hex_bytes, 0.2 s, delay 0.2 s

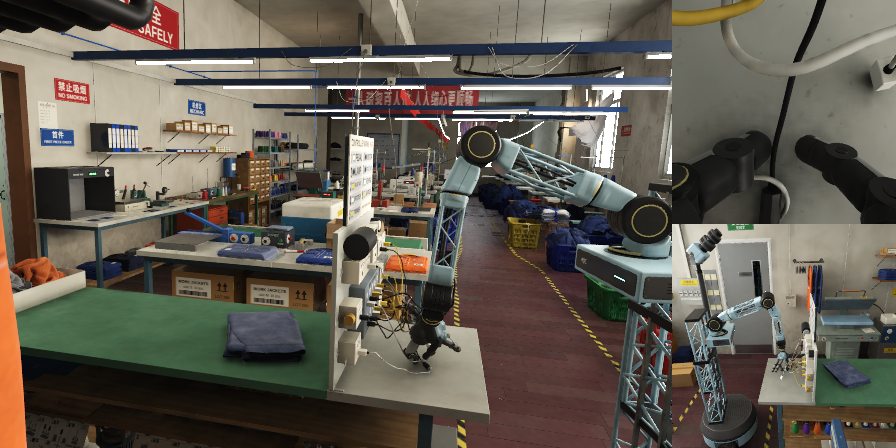R 304 673 1508, -3 88 47, 89 -18 41, 17, tips 0 -22 176, 30 124 157, 0 19 178, -30 125 157. Base. Camera 702, 0 15 99, 100 -3 0

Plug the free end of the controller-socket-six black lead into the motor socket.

800800800800800800FCD8008238018008008008007DF801800800800800800800
